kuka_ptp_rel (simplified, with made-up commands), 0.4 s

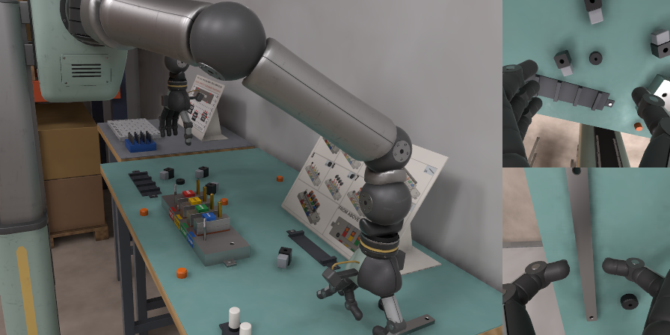R joints 84 76 -119 69 -56 10 -5, 414 -649 38, 0 1 -100, -5 100 1, 32, tips 0 -26 129, 23 100 131, 0 24 130, -23 96 135. L joints 101 52 -117 138 -72 -9 -84, 347 227 155, 0 0 -100, 23 -97 0, 102, tips 0 61 145, 23 -59 147, 0 -59 147, -23 -59 147. Torso joints 870. Base. Camera -55 -1141 534, 41 85 -32, 90 -43 4

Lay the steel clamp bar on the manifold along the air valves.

R: PTP_REL {A1 -4.61, A2 -7.96, A3 -3.28, A4 -9.14, A5 6.35, A6 5.42, A7 2.95}
R: GRIP(32.3)
L: PTP_REL {A1 0.02, A2 0.00, A3 -0.01, A4 0.36, A5 -0.05, A6 -0.19, A7 0.34}
L: GRIP(102.6)
